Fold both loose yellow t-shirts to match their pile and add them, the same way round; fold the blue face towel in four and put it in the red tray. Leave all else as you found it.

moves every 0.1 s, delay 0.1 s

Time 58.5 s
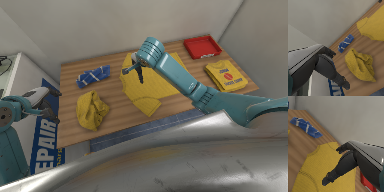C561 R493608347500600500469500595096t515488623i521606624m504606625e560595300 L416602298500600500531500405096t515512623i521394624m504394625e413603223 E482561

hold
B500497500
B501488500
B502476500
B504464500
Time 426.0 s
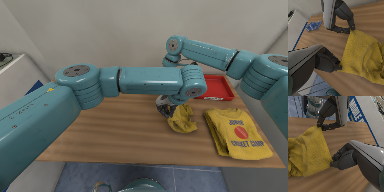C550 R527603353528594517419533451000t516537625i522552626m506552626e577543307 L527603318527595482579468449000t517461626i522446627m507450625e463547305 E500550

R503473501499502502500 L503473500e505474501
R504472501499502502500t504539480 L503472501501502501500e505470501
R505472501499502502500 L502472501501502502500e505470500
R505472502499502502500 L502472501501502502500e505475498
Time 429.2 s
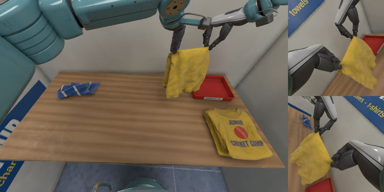C550 R566554366493599511437487577000t513537625i522551626m507553627e618528282 L531553361507599512459513410000t518459625i522445627m504456621e450518306 E500550

R513499500502510503500 L511500515504511499500
R512499501502509502500 L509500514503509499500
R507500501501506501500 L505500509502505499500
Lm500504498
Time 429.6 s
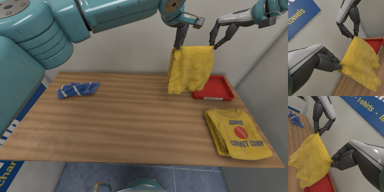C550 R571553366491599514448483584000t513537625i522551626m507553627e621529279 L535553366509598515448517417000t518459625i522444627m505457621e453520307 E500550

hold
hold
Lt504462480i496531485
L500500500t504462480
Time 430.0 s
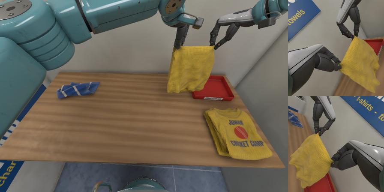C550 R571553366491599514448483584000t513537625i522551626m507554627e621529279 L535553366509598515448518417000t516458625i522444627m504459620e453520307 E500550

hold
hold
hold
hold
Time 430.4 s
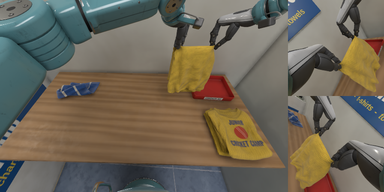C550 R571553366491599514448483584000t513537625i522551626m507554627e621529279 L535553366509598515448518417000t516457625i522444627m504459620e453520307 E500550

hold
hold
hold
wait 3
Re499512503
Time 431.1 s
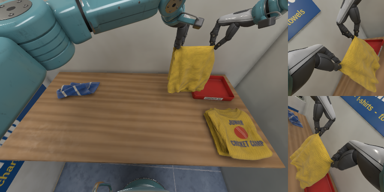C550 R571553366491599514448483584000t513537625i522551626m507554627e621529279 L535553366509598515448518417000t516457625i522444627m504459620e453520307 E500550

Re497521506
Re496523506
Re495521506
Re494522506
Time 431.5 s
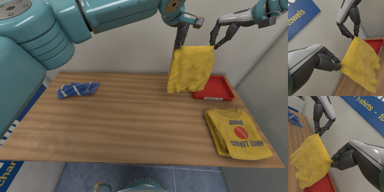C550 R571553366491599514448483584000t513537625i522551626m507554627e619537281 L535553366509598515448518417000t516457625i522444627m504459620e453520307 E500550

Re492523507
Re490523508
Re488524509
Re486522510
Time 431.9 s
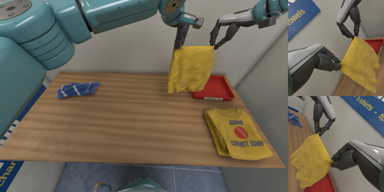C550 R571553366491599514448483584000t513537625i522551626m507554627e615547285 L535553366509598515448518417000t516457625i522444627m504459620e453520307 E500550

Re483523510
Re480523511
Re478522512
Re476520512
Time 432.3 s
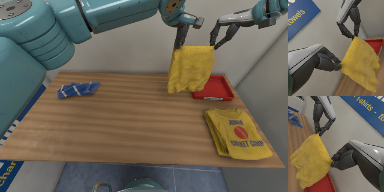C550 R571553366491599514448483584000t513537625i522551626m507554627e609554288 L535553366509598515448518417000t516457625i522444627m504459620e453520307 E500550

Re474518512
Re474515511
hold
R500500500500500500500
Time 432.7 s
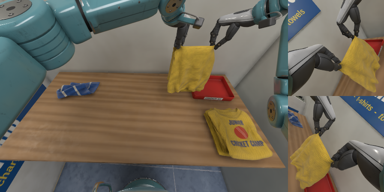C550 R571553366491599514448483584000t513537625i522551626m507554627e598563294 L535553366509598515448518417000t516457625i522444627m504459620e453520307 E500550

hold
hold
hold
B499499500
B495492500
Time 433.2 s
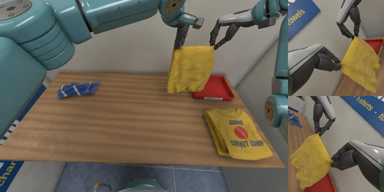C550 R571553366491599514448483584000t513537625i522551626m507554627e598563293 L535553366509598515448518417000t516457625i522444627m504459620e453520306 E500550

B490481500
B484469500
B478459500
B474452500
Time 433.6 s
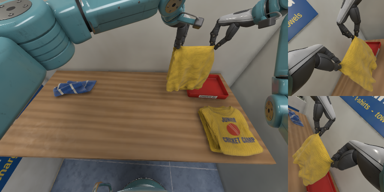C550 R571553366491599514448483584000t513537625i522551626m507554627e598562293 L535553366510598515448518417000t516457625i522444627m504459620e453520306 E500550

B472447500
B470445500
B470445500
B472448500
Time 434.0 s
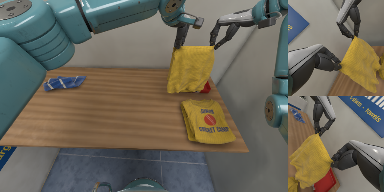C550 R571553366491599514448483584000t513537625i522551626m507554627e597563294 L535553366509598515448518417000t516457625i522444627m504459620e452520307 E500550

B476454500
B480461500
B484471500
B490482500
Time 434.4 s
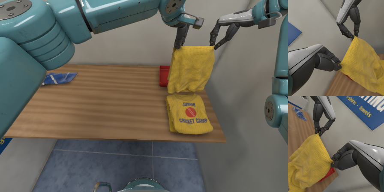C550 R571554366491598514448483584000t513537625i522551626m507554627e597563294 L535553366509598515448518417000t516457625i522444627m504459620e452520307 E500550

B496493500
hold
hold
hold
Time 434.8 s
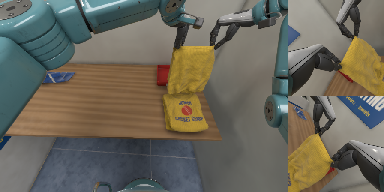C550 R571553366491599514448483584000t513537625i522551626m507554627e598563293 L535553366509598515448518416000t516457625i522444627m504459620e453520306 E500550

hold
hold
hold
hold
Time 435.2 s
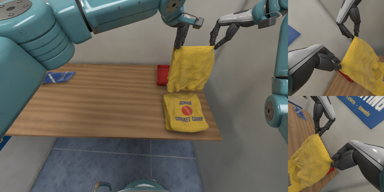C550 R571553366491599514448483584000t513537625i522551626m507554627e598563294 L535553366509598515448518417000t516457625i522444627m504459620e453520306 E500550

hold
hold
hold
hold
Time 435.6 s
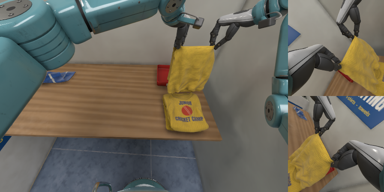C550 R571553366491599514448483584000t513537625i522551626m507554627e598563294 L535553366509598515448518417000t516457625i522444627m504459620e453520307 E500550

R500500500
hold
hold
hold
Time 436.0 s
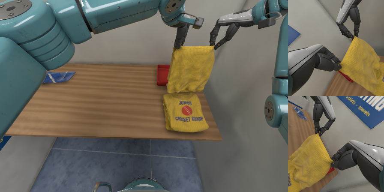C550 R571553366491599514448483584000t513537625i522551626m507554627e598563294 L535553366509598515448518417000t516457625i522444627m504459620e453520307 E500550

hold
hold
hold
hold
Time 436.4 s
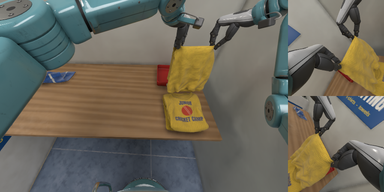C550 R571553366491599514448483584000t513537625i522551626m507554627e598563294 L535553366509598515448518417000t516457625i522444627m504459620e453520307 E500550

hold
hold
hold
hold
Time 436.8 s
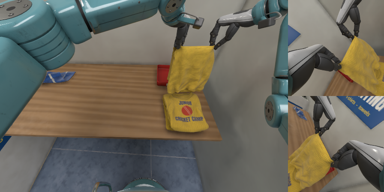C550 R571553366491599514448483584000t513537625i522551626m507554627e598563294 L535553366509598515448518417000t516457625i522444627m504459620e453520307 E500550

hold
hold
hold
hold
